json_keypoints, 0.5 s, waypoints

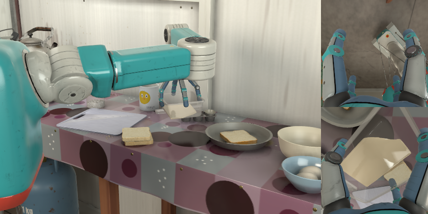R 418 -596 122, -7 -3 -100, -2 100 -3, 110, tips 0 -67 124, 89 0 113, 0 56 125, -92 0 111. L 418 -33 229, 0 0 -100, 0 -100 0, 126, tips 0 73 123, 73 0 123, 0 -73 123, -73 0 123. Camera -739 -350 456, 95 -15 -29, -16 -99 -1
{"right": {"points": [427.1, -591.6, 241.2, 419.8, -660.5, 123.6, 416.9, -530.8, 119.5], "thumb": [0.0, -67.1, 123.8], "index": [88.9, 0.0, 112.5], "middle": [0.0, 56.1, 124.6], "ring": [-92.4, 0.0, 110.8]}, "left": {"points": [418.0, -33.1, 349.4, 417.8, -106.1, 229.4, 417.7, 40.0, 229.4], "thumb": [0.0, 72.7, 123.1], "index": [72.8, 0.0, 123.1], "middle": [0.0, -72.8, 123.1], "ring": [-72.8, 0.0, 123.1]}}

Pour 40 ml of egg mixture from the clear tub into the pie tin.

{"right": {"points": [385.6, -676.9, 241.7, 375.1, -746.2, 128.6, 355.9, -632.9, 119.6], "thumb": [0.0, -59.2, 125.8], "index": [76.9, 2.0, 119.5], "middle": [0.0, 45.5, 125.3], "ring": [-82.1, 2.0, 117.8]}, "left": {"points": [417.9, -33.0, 349.4, 417.9, -106.0, 229.4, 417.7, 40.1, 229.4]}}
